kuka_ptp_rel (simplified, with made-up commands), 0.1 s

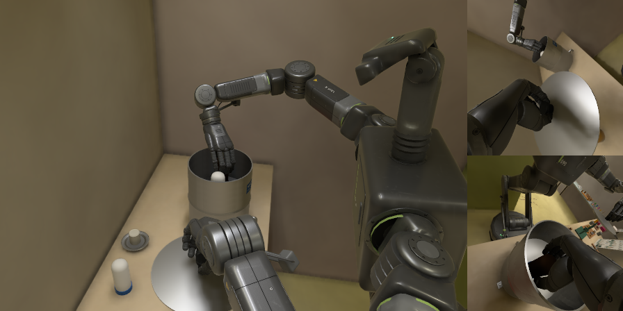R joints 111 48 -113 77 137 -91 -109, 473 -273 211, 0 0 -100, -66 75 0, 51, tips 15 14 125, 21 80 125, 3 79 126, -12 80 121, -27 82 110. L joints 107 79 -83 132 104 -55 -30, 392 204 307, 34 -1 -94, -20 98 -9, 18, tips 13 -32 124, 21 -64 125, 4 -66 125, -12 -60 122, -28 -63 110. Torso joints 209. Base. Camera 255 658 854, 17 -83 -54, -97 -22 4

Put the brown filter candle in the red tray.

R: PTP_REL {A1 2.06, A2 3.37, A3 -2.15, A4 4.39, A5 -0.24, A6 7.67, A7 9.55}
R: GRIP(50.5)
L: GRIP(3.4)
